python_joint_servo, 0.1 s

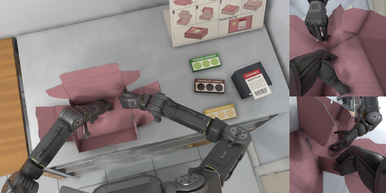R joints 30 47 -60 106 50 -33 -52, 488 -116 66, 60 -1 -80, 1 100 0, 0, tips 13 35 103, 19 45 106, 3 45 105, -9 33 98, -24 41 91. L joints 28 23 -53 91 49 -54 -22, 457 7 13, 2 -2 -100, -41 91 -3, 81, tips 12 9 102, 18 -89 104, 3 -90 105, -10 -90 102, -24 -88 86. Torso joints 798. Base. Camera 83 -88 1402, 28 -7 -96, -23 -97 0
right.servo_j([0.523, 0.826, -1.042, 1.850, 0.877, -0.572, -0.912])
right.gripper.move(0.000)
right.move_thumb(0.013, 0.035, 0.103)
right.move_index(0.019, 0.045, 0.106)
right.move_middle(0.003, 0.045, 0.105)
right.move_ring(-0.009, 0.033, 0.098)
right.move_little(-0.024, 0.041, 0.091)
left.servo_j([0.480, 0.404, -0.932, 1.581, 0.848, -0.937, -0.391])
left.gripper.move(0.081)
left.move_thumb(0.012, 0.009, 0.102)
left.move_index(0.018, -0.089, 0.104)
left.move_middle(0.003, -0.090, 0.105)
left.move_ring(-0.010, -0.090, 0.102)
left.move_little(-0.024, -0.088, 0.086)
torso.move(0.798)
base.move(0.000, 0.000, 0.000)

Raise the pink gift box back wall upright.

right.servo_j([0.534, 0.818, -1.054, 1.829, 0.902, -0.578, -0.927])
right.gripper.move(0.001)
right.move_thumb(0.016, 0.058, 0.091)
right.move_index(0.017, 0.028, 0.097)
right.move_middle(0.004, 0.037, 0.101)
right.move_ring(-0.012, 0.047, 0.105)
right.move_little(-0.023, 0.041, 0.091)
left.servo_j([0.484, 0.387, -0.942, 1.536, 0.845, -0.940, -0.396])
left.move_thumb(0.014, 0.007, 0.102)
left.move_middle(0.002, -0.088, 0.107)
torso.move(0.797)
